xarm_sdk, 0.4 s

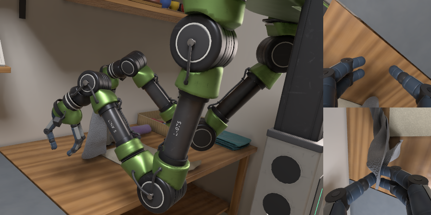R 608 96 258, 42 0 -91, -89 -17 -41, 0, tips 0 -7 143, 12 9 145, -12 8 144. L 475 317 162, 11 0 -99, 83 56 9, 39, tips 0 28 145, 12 -28 146, -12 -28 146. Base. Camera -285 772 533, 63 -74 -23, -74 -66 13
right.set_servo_cartesian([607.6, 95.6, 258.0, -155.6, -4.0, -80.8])
right.set_gripper_position(0)
right.move_thumb(0.0, -6.9, 142.7)
right.move_index(11.5, 9.2, 144.6)
right.move_middle(-11.5, 8.0, 144.4)
left.set_servo_cartesian([474.7, 316.5, 162.5, 174.9, 3.2, 123.7])
left.set_gripper_position(262)
left.move_thumb(0.0, 28.2, 145.0)
left.move_index(11.5, -27.6, 146.3)
left.move_middle(-11.5, -27.9, 146.4)
base.move(0.0, 0.0, 0.0)

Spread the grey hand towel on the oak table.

right.set_servo_cartesian([607.4, 95.5, 258.1, -155.6, -4.0, -80.8])
right.move_thumb(0.0, 11.2, 132.4)
right.move_index(11.5, -6.0, 138.1)
right.move_middle(-11.5, -6.1, 137.7)
left.set_servo_cartesian([474.6, 316.4, 162.2, 174.9, 3.2, 123.7])
left.set_gripper_position(265)
left.move_thumb(0.0, 28.5, 145.0)
left.move_index(11.5, -28.0, 146.3)
left.move_middle(-11.5, -28.2, 146.4)
